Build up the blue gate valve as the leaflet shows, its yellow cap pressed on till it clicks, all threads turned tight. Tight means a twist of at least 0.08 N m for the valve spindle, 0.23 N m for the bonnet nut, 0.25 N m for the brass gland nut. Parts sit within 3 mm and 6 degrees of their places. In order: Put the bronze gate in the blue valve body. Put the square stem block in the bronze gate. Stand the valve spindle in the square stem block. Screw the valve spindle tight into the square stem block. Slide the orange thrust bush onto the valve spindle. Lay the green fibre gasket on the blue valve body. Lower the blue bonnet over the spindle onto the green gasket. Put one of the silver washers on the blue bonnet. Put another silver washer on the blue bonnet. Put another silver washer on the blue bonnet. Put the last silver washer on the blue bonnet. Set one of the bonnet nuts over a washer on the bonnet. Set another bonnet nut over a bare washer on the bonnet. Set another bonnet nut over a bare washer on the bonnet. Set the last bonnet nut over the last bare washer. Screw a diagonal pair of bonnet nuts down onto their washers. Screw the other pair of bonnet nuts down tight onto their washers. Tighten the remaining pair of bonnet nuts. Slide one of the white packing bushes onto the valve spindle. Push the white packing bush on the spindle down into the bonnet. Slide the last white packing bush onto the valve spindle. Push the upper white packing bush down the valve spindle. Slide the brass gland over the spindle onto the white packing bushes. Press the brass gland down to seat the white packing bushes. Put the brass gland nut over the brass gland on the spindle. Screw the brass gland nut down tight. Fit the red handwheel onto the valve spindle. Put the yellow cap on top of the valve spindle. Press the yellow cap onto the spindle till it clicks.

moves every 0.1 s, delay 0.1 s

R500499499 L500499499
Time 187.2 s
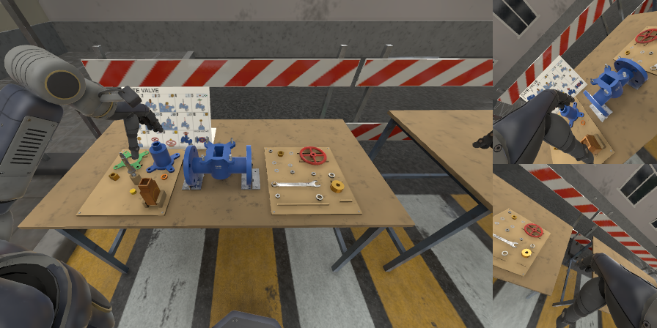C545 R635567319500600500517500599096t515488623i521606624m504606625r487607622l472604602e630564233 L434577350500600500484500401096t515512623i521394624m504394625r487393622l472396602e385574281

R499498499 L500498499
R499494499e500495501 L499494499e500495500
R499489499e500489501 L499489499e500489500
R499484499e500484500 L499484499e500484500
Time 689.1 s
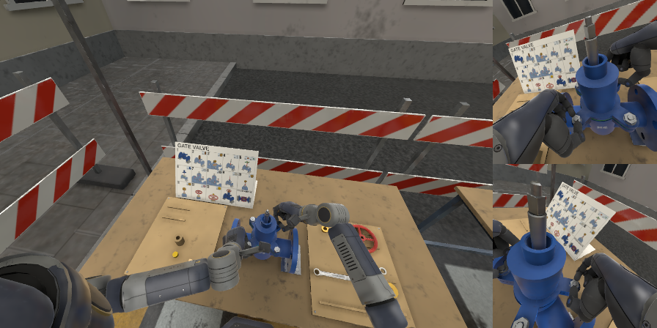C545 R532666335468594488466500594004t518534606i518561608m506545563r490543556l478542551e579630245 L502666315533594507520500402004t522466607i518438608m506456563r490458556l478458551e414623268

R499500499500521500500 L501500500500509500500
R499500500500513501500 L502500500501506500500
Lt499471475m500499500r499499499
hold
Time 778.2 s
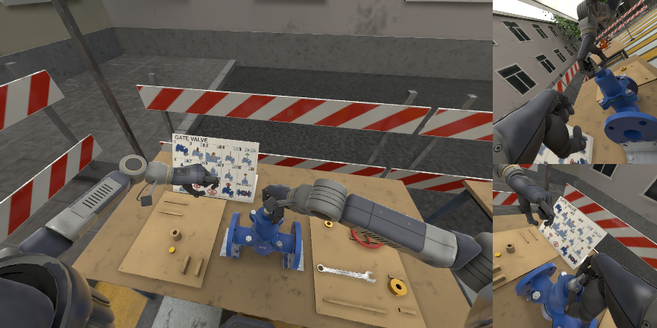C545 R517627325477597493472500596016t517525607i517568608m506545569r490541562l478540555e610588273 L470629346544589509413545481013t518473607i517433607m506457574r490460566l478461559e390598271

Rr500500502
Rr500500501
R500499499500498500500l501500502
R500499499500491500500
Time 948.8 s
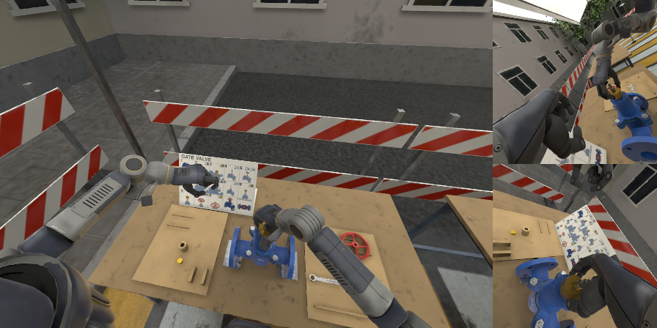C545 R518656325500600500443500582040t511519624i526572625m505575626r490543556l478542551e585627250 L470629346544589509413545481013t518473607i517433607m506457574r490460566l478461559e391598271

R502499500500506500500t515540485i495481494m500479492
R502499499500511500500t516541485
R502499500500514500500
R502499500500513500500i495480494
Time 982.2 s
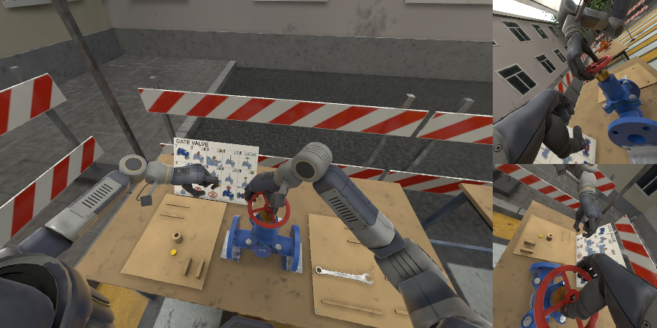C545 R513622328506599492417509555062t514506625i520586624m504582625r488581621l473583609e586608280 L470628346544589509413545481013t518473607i517433607m506457574r490460566l478461559e390598270

R502500500500508500500
R503499501500514500500
R503499502500517500500
R503499502501517500500e500501499
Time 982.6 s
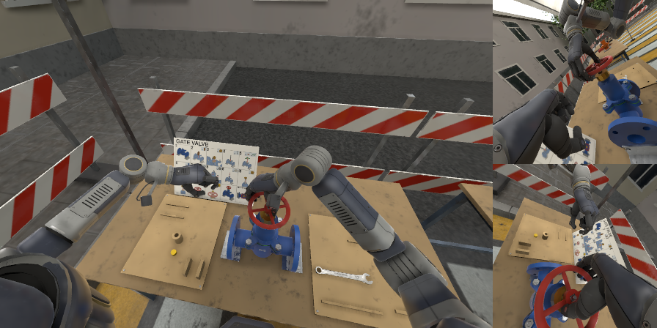C545 R513623328504599491424509564062t514506625i520586624m504582625r488581621l473583609e586609278 L470628346544589509413545481013t518473607i517433607m506457574r490460566l478461559e390598270

R502498500501511500500
R501498499
hold
hold
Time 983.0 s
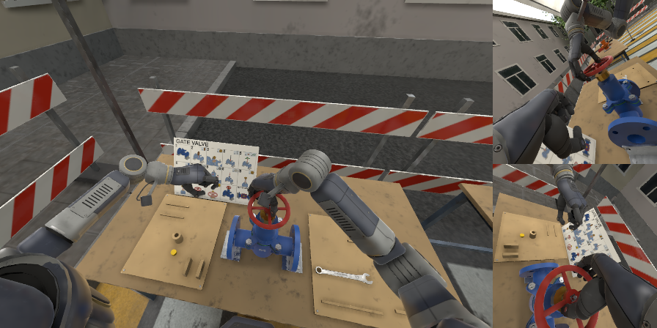C545 R514623329503600491436509576062t514506625i520586624m504582625r488581621l473583609e586610278 L470628346544589509413545481013t518473607i517433607m506457574r490460566l478461559e390598270

hold
R501499500500504500500
R502499500500509500500
R503498500500510499500t503529497i499480499r500497500
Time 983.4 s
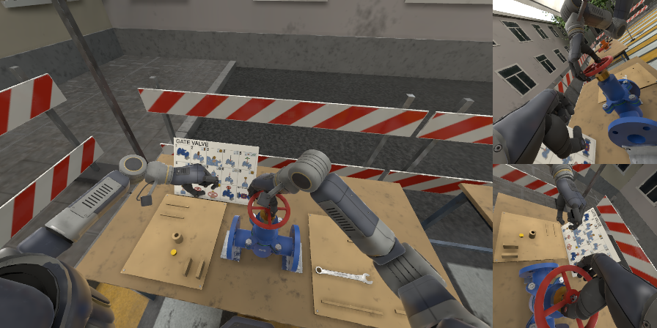C545 R514623329503600491437509577062t514506625i520586624m504582625r488581621l473583609e586610278 L470628346544589509413545481013t518473607i517433607m506457574r490460566l478461559e390598270

R502498500500509499500
R502499500500506500500
R501499499t503529497r500499500
hold
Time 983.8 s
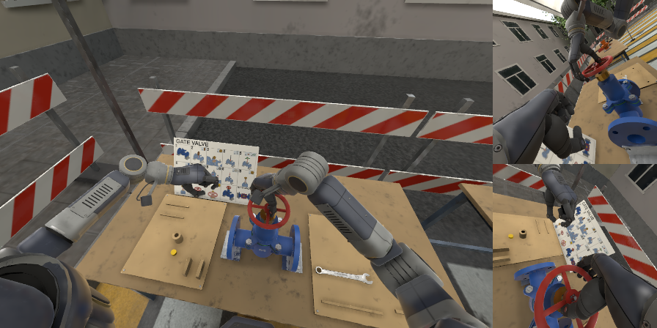C545 R514623329502600490448509585062t514506625i520586625m504582625r487581621l473583609e585610278 L470628346544589509413545481013t518473607i517433607m506457574r490460566l478461559e390598270

hold
hold
R502498499500505500500
R503498500500509500500
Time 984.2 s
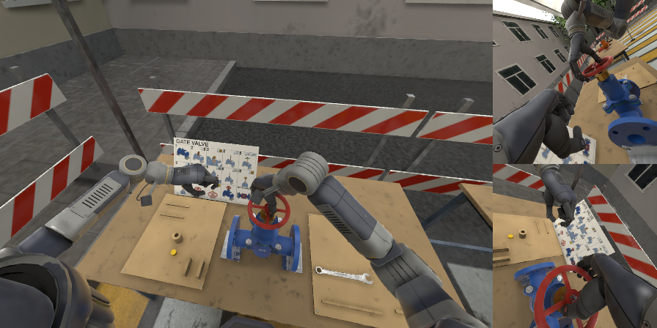C545 R514623329502600490448509585062t514506625i520586625m504582625r487581622l473583609e585610278 L470628346544589509413545481013t518473607i517433607m506457574r490460566l478461559e390598270

R503499500500510500500t504528497r500497500
R503499500501510500500
R502498500
hold
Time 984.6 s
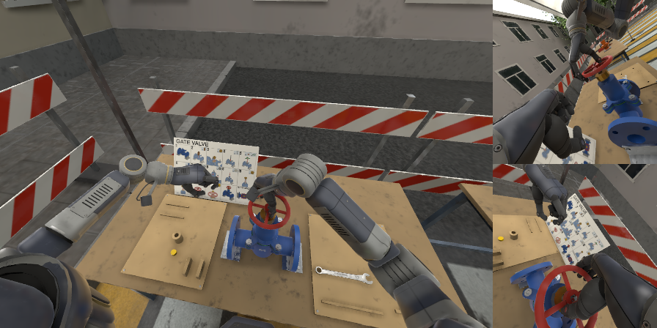C545 R515623330500599490460509591062t513506625i521586625m505582625r487582622l473583609e584611278 L470628346544589509413545481013t518473607i517433607m506457574r490460566l478461559e390598271

hold
R502498500501502500500
Rt507529497m499499500
hold
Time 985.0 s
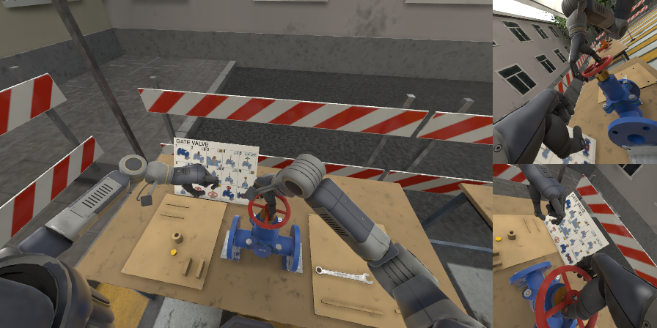C545 R515623330500599490461510592063t513506625i521585625m505582625r487582622l473583609e583611278 L470628346544589509413545481013t518473607i517433607m506457574r490460566l478461559e390598271

R502498500501501500500
hold
R502498500501502500500
R502498500501506500500
R503498500501510500500
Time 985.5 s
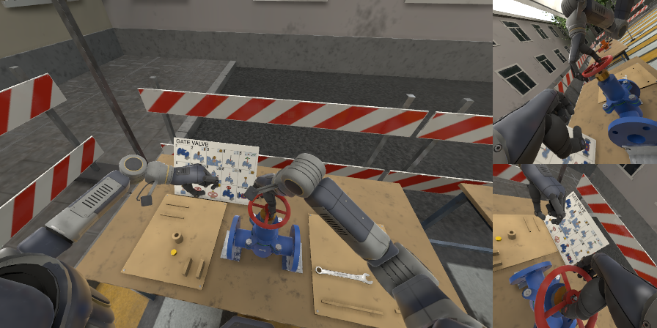C545 R515623330501599489461510592063t513506625i521585625m504582625r487582622l473583609e583611278 L470628346544589509413545481013t518473607i517433607m506457574r490460566l478461559e390598271

R504498500502512500500t509529497r500496499
R505498501502512500500
hold
Rt513529497
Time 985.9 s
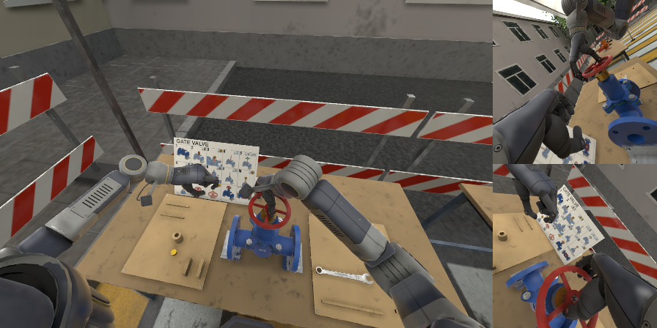C545 R516623330500599489473511596063t511506624i523585625m504582625r487583622l473584609e582611279 L470628346545589509413545481013t518473607i517433607m506457574r490460566l478461559e391598270

R501497499502503501500
hold
R501498499
hold
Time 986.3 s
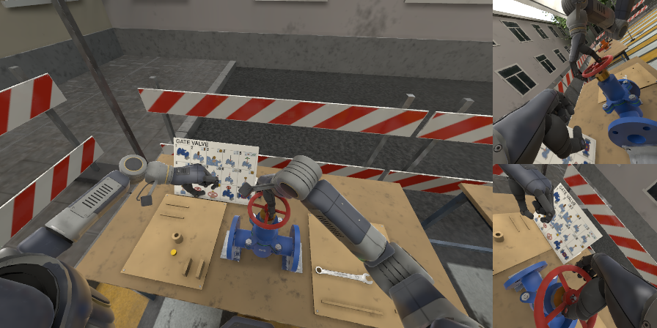C545 R516623330499599489475510596063t513506624i522585625m504582625r487582621l473584609e582611279 L470628346544589509413545481013t518473607i517433607m506457574r490460566l478461559e390598270

Rt512530496
hold
R500498499501499500500
R497497497501484500500t513530496i496480498e508496499
R495497496502471501500
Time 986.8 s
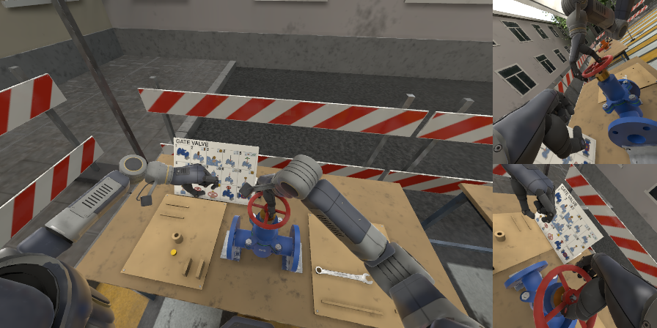C545 R516623330500599489470511595063t515506624i521585625m504582625r487581621l473584609e582611279 L470628346544589509413545481013t518473607i517433607m506457574r490460566l478461559e390598270

R495498495501478501500t509530497r501501500
Rt505529497i500480499m501497499r500503500
hold
Rt502529496i501480499r500497500
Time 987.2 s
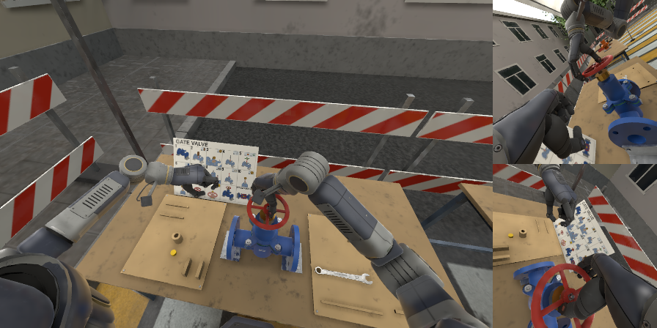C545 R515623330502600490447509584062t520506625i518586624m504581625r487582621l473584609e585610278 L470629346544589509413545481013t518473607i517433607m506457574r490460566l478461559e390598270

Rt502528497m500499500
hold
Rt502529497i501480499r501500500
hold
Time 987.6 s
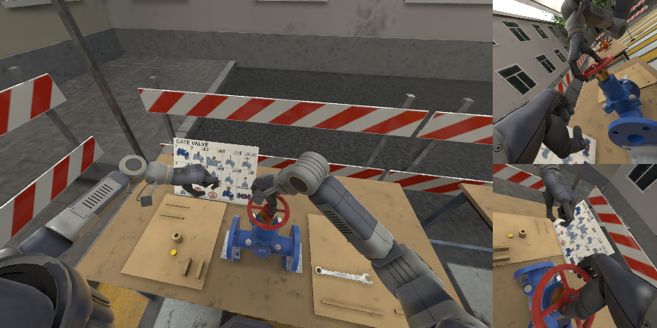C545 R515623330502600491447509584062t518506625i518586625m504581625r487580621l473584609e585610277 L470629346544589509413545481013t518473607i517433607m506457574r490460566l478461559e390598270

hold
R499499498500503500500t502528497r500498500
R500499498500506500500
R500498498500505500500
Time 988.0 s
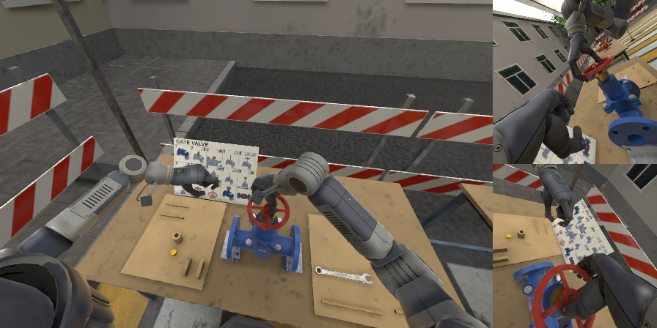C545 R515623330501600491450509586062t517506625i519586625m504581625r488581621l473584609e585611277 L470629346544589509413545481013t518473607i517433607m506457574r490460566l478461559e390598270

hold
hold
R500499498t502528497i501480499r500499500
hold
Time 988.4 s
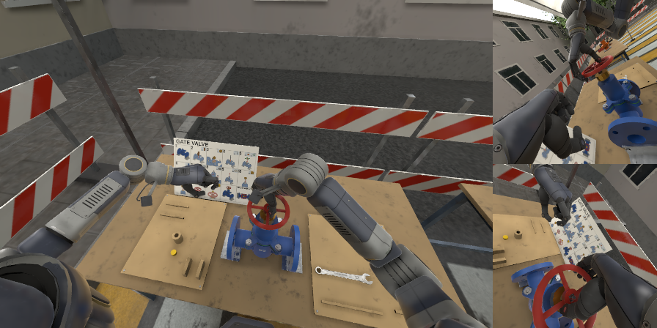C545 R515623330501600491452509588062t516506625i519586625m504581625r488581621l473584609e584611277 L470629346544589509413545481013t518473607i517433607m506457574r490460566l478461559e390598270

hold
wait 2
Rt502514500i500490500m500499500
Rt501500500i500499500m500499500r500499500
Rt500499500i500501500m500502500r500502500l500502500
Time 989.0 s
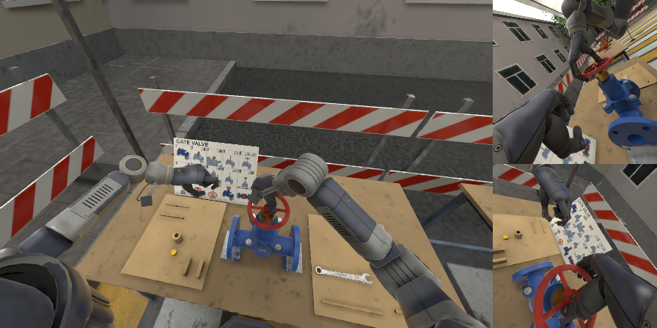C545 R515623330501600491452509588063t514505625i521586625m504581625r488581621l473584609e584611277 L470629346544589509413545481013t518473607i517433607m506457574r490460566l478461559e390598270

Rt500498500i500502500m500503500r500503500l500503500
Rt500498500i500503500m500505500r500505500l500504500
Rt501493500i500507500m500511500r500512500l500509499
R501500499t501488499i500513500m500515500r500515500l500511497
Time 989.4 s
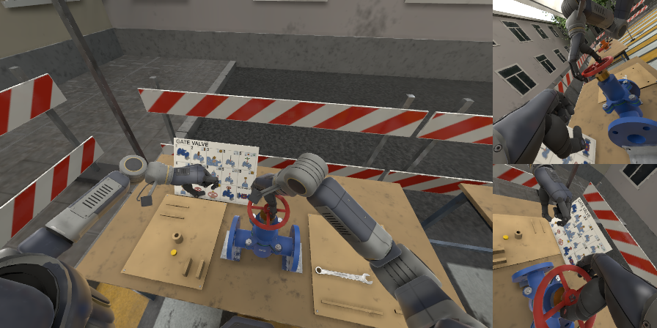C545 R515623330501600491452509588071t514502624i521590625m504585625r488585622l472588609e584611278 L470629346544589509413545481013t518473607i517433607m506457574r490460566l478461559e390598270

Rt501491499m500512500r500513500
R501500499t500498500i500504500m500507500l500506497
Ri500498501r500502500
R501494498l500502499
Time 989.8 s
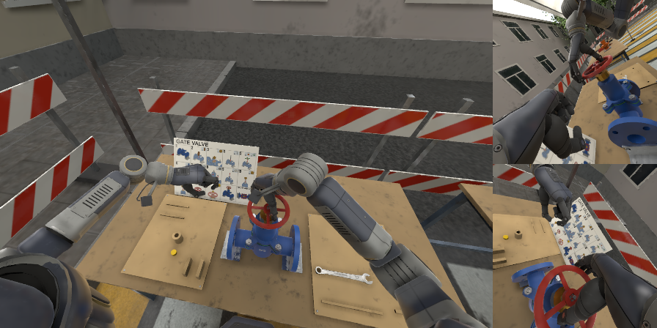C545 R515623330501600491452509588092t515493624i521602625m504599625r487600622l472599605e584611278 L470629346544589509413545481013t518473607i517433607m506457574r490460566l478461559e390598270

R501484498l500500501
R500476499i500499500
R500473499l500499500
R500478499e501485513
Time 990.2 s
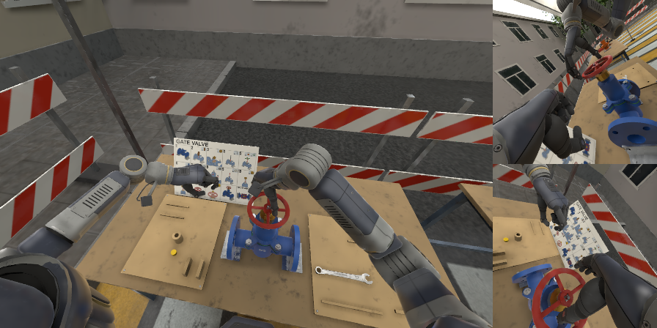C545 R515616330501600491453509588090t515494624i521599626m504599625r487600622l472598606e584608281 L470629346544589509413545481013t518473607i517433607m506457574r490460566l478461559e390598270

R501487499
R501495498
R501498498
hold
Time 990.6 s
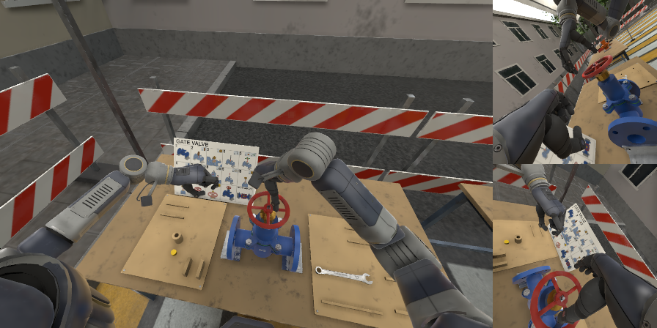C545 R515611330501600491453509588090t515494624i521599625m504599625r487600622l473596607e584603285 L470629346544589509413545481013t518473607i517433607m506457574r490460566l478461559e390598270

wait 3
Lt500501501i500499502
Lt500506509i498491511
Lt501520516i497477517
Lt500531515i498469513
Lt498531507i500476505
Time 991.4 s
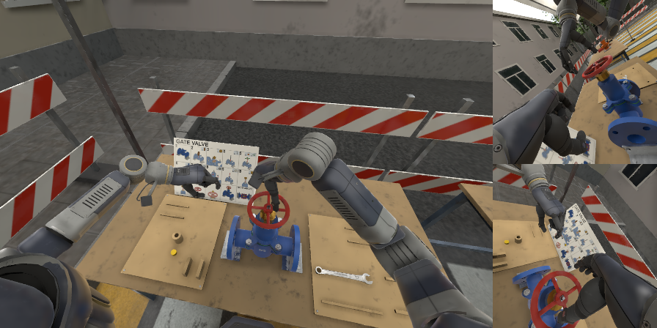C545 R515611330501600491453509588090t515494624i521599625m504599625r487600622l473596607e584603285 L470629346544589509413545481035t518486620i514415623m506457574r490460566l478461559e390598270

Lt498519501i501485499
Lt498509499
hold
hold
